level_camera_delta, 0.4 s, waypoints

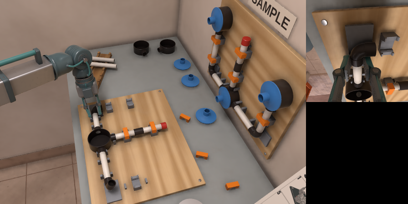R -215 767 686, 12 97 -19, 96 -6 28, 25. Base. Camera 1662, 1 72 69, 100 -1 0

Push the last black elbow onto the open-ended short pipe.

R493499499515499451488 B500500500
